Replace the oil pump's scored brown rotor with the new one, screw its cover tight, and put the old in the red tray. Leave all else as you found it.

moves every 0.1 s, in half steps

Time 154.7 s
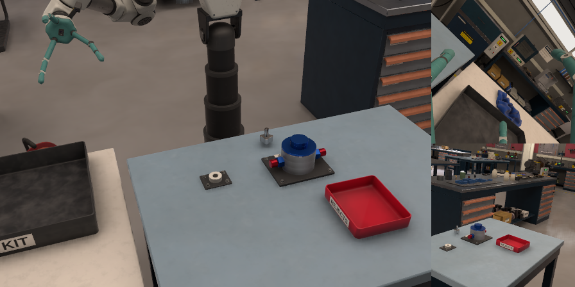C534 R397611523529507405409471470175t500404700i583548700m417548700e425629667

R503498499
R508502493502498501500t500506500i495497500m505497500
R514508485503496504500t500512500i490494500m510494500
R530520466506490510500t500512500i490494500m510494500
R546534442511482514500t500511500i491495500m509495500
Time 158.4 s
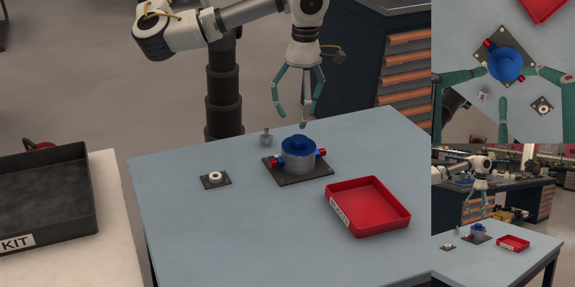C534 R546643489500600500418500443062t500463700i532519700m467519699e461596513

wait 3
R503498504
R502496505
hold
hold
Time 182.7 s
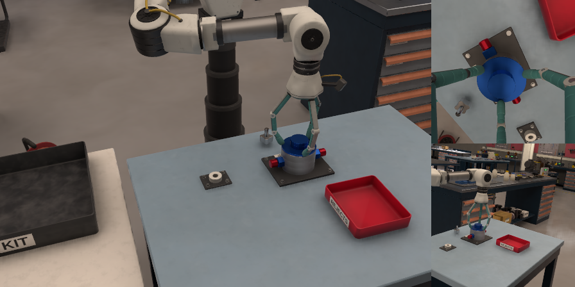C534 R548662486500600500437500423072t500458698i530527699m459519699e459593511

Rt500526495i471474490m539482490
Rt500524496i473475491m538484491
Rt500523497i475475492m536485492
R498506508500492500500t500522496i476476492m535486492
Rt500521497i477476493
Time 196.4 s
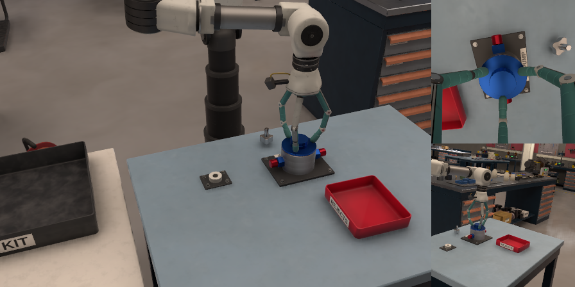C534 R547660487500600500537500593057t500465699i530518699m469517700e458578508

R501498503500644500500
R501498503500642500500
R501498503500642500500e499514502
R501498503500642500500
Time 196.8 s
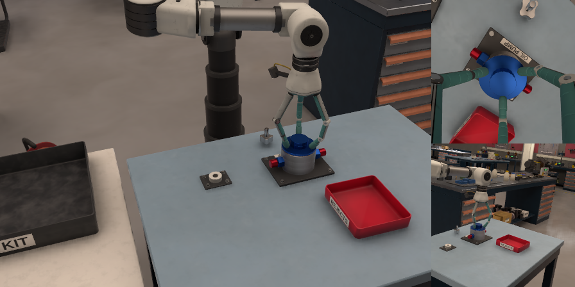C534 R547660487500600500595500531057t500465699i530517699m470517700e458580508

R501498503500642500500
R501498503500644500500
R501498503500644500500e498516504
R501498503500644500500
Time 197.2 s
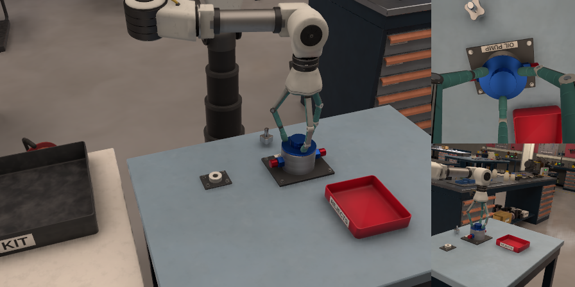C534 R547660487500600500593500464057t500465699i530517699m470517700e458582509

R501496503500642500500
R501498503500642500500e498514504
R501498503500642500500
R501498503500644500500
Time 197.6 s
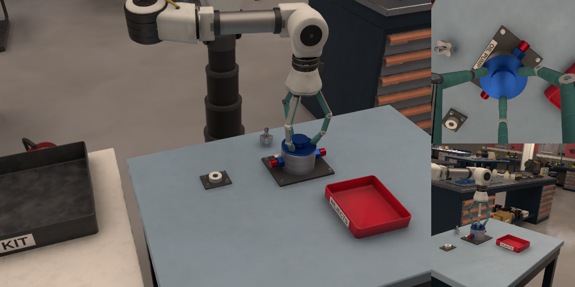C534 R547660487500600500533500406057t500465699i530517699m470517700e458584509

R503498504500644500500
R501498503500642500500
R501498503500632500500e500518504
R501498503500622500500
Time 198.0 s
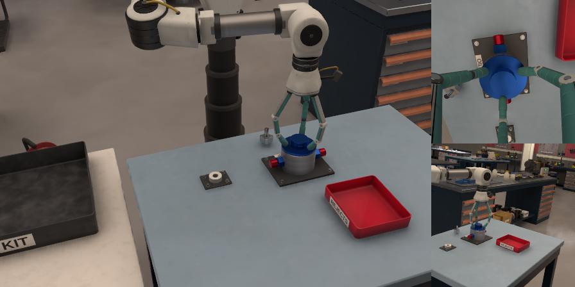C534 R547660487500600500458500409057t500465699i530517699m470517700e458588510

R501498503500600500500
R501498503500580500500
R501498503500550500500
hold
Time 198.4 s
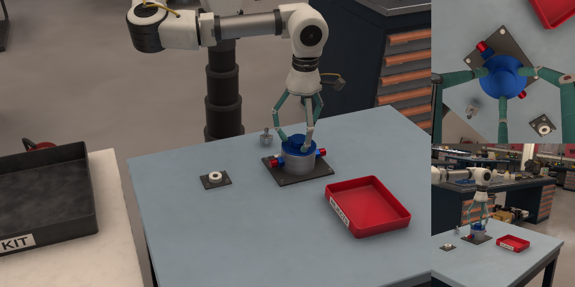C534 R547660487500600500422500437057t500465699i530517699m470517700e458590511

hold
hold
hold
hold
Rt500505500i496498500m505498500
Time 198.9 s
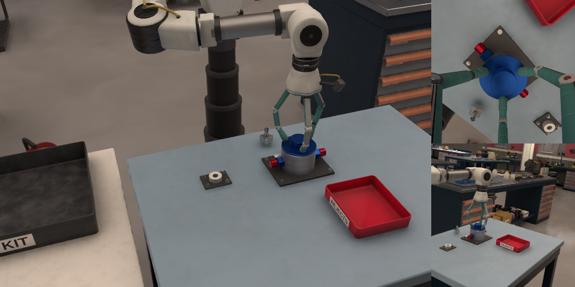C534 R547660487500600500418500443056t500465699i530517699m470517700e458591511

hold
R501500503t500505500i496498500m504498500
R501500503499498502500t500505500i496498500m504497500
R501502503t500505499i493496499m507496499
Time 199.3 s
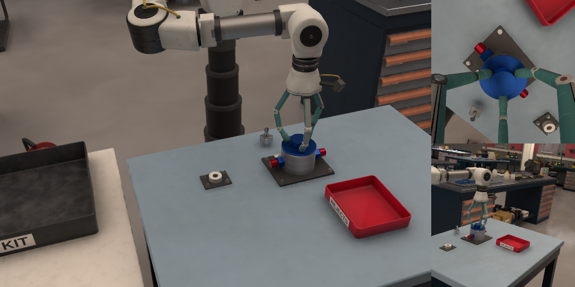C534 R547660487500600500418500442043t500472699i524514699m476514699e458591511

R501500503499494502500t500518495i477487493m523486493
R501500503498484499500t500526491i468481487m532482487
R501498503498468499500t500521494i474484490m526485490
R501498503500444500500t500516496i480486493m521489493
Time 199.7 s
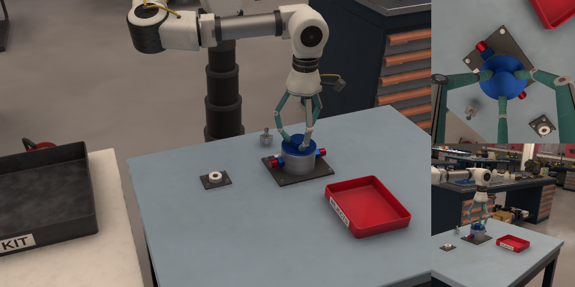C534 R547660487500600499425500434037t500475698i521514699m478512699e458590511

R501498503500420500500t500513496i484487494m518491494e495484496
R501498503500394500500t500511497i486488495m516493495
R500498504500376500500t500510498i488489496m515494496
R501498503500364500500
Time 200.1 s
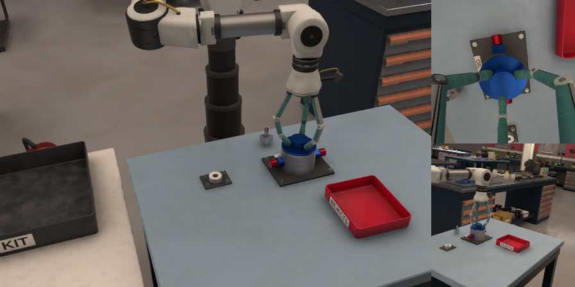C534 R547660487500600499463499407038t500474698i522514699m478512699e458588510

R501498503500358500500t500511497e496476494
R500498504500356500500i488489496m514494496
R500498504502356501500t500510498i489489496
R500498504502356501500
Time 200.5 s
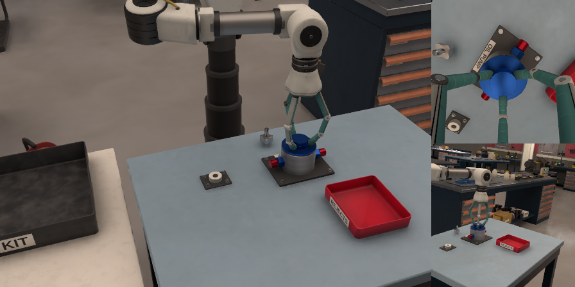C534 R547660487500600499538499407038t500475698i522514699m478512699e458584509

R501498503502354501500e502482496
R501498503500354500500
R500498504500354500500t500508498i490489497m512495497
R500498504500356500500i491489497e502484496
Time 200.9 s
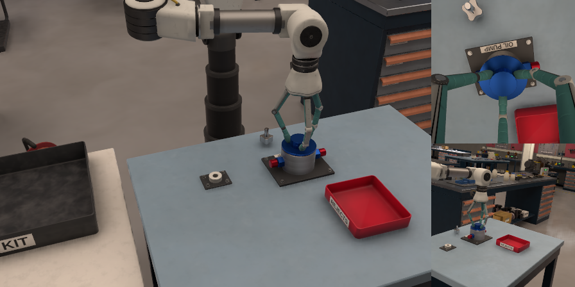C534 R547660487501600500595499470038t500475699i522514699m478512699e458582509

R500498504500356500500t500507498i492489497m511496497
R501498503500356500500
R500498504500356500500i492490497e502480496
R500498504499356502500t500510498i489489496m514495496
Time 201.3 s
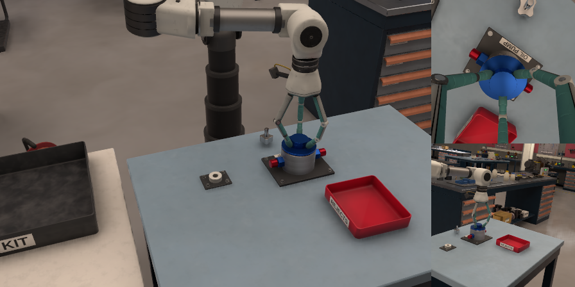C534 R547660487501600501589499546039t500474699i522513699m478512699e458579508

R500498504499356502500t500512497i487488495m516493495
R501498503499354502500i487487495m517493495
R499498502500354500500m516493495
R499498502500354500500e501488498
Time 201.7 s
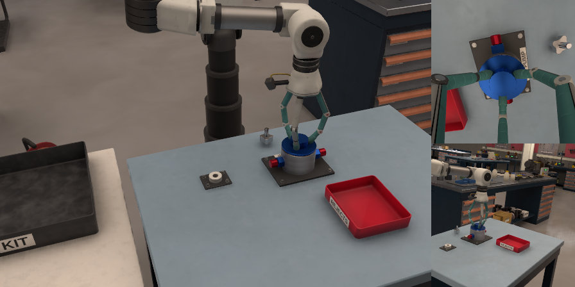C534 R547660487500600501540499592038t500474699i522513699m478512699e458577508

R499498502500356500500
R499498502497356501500
R501498503497358501500
R501498503498364499500i487487495e501488498
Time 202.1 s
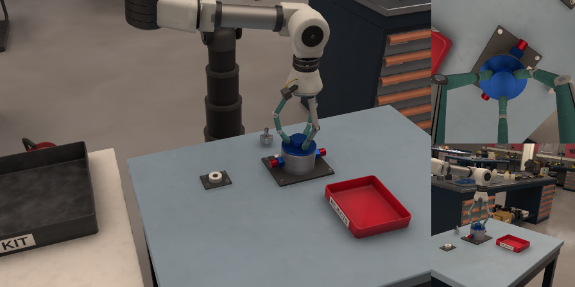C534 R547660487500600500455500589038t500474699i522513699m478512699e458575507

R501498503500376500500
R501496503500398500500
R501496503500420500500
R501498503500448500500
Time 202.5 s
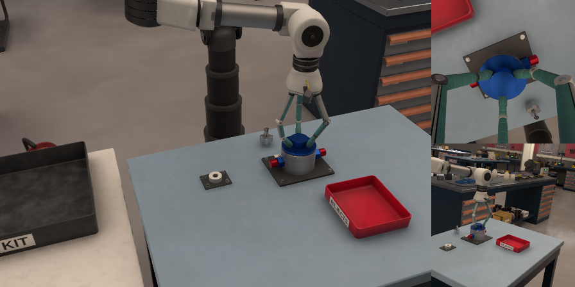C534 R547660487500600500415499553038t500474699i522513699m479512699e459574507

hold
hold
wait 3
R501496503t500507499i493493498m508496498
R502494501500502500500t500499500i500500501m500500501
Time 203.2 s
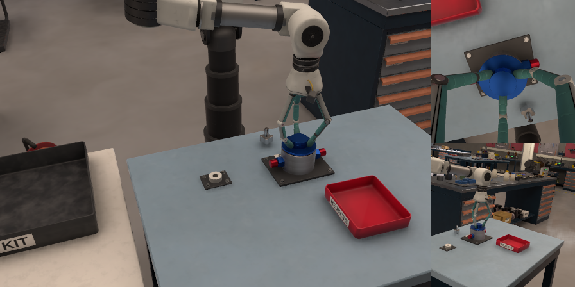C534 R547660487500600500411500546038t500474699i522513699m478512699e459574507

R502492501i501500500m499501500
R502492501500506500500t500499500i501501500m499501500
R501492503498518499500t500499499i502501499m499501499
R501494503498536499500t500498500i502501500m498501500
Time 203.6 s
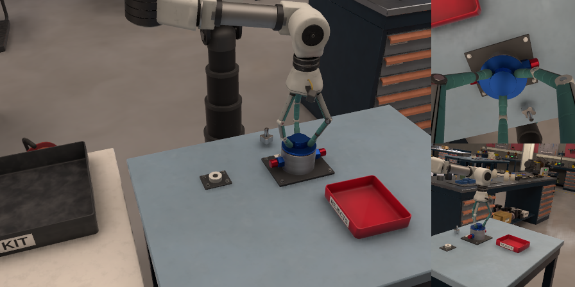C534 R547659487500600500413500549044t500472699i525514699m476514699e459573507

R501496503500562500500t500494500i505502500m494503500
R501498503500586500500i504502500e504504500
R501498503500610500500i503502500
R503498504500626500500
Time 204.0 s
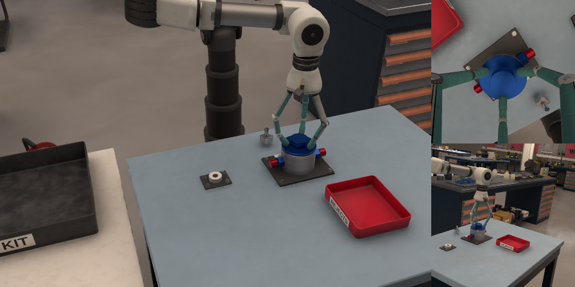C534 R547659487500600500439500579055t500466699i529517699m470517699e458574507

R501498503500636500500e497506501
R501498503500642500500t500500501
R501498503500644500500
R501498503500644500500
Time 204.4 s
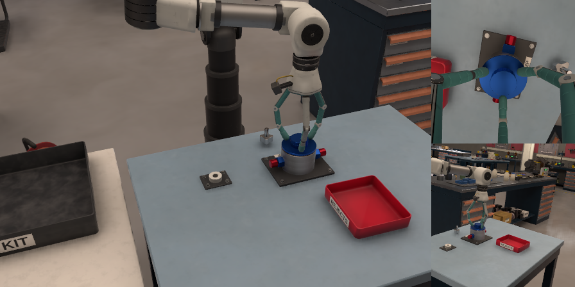C534 R547659487500600500510500600055t500466700i529517699m470517699e458575507

R500498504500644500500
R501498503500644500500e499512502
R501498503500644500500
R501498503500644500500
